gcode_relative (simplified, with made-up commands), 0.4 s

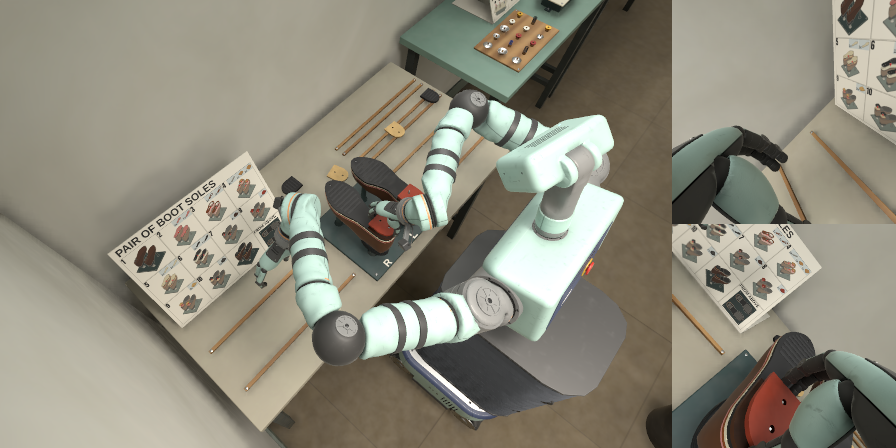R 390 147 209, 0 -4 -100, 100 0 0, 60, tips 13 3 105, 18 76 105, 3 76 105. L 509 422 215, 3 -1 -100, 0 -100 1, 67, tips 13 0 105, 17 -79 105, 4 -79 106. Base. Camera 137 604 1158, 32 -35 -88, -74 -67 -1

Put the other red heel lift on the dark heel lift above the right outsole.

T1 G91 G1 X-0.1 Y0.2 Z-7.4 A0.0 B0.0 C0.0 S45.4
T2 G91 G1 X0.0 Y0.0 Z0.0 A0.0 B0.0 C0.0 S66.8
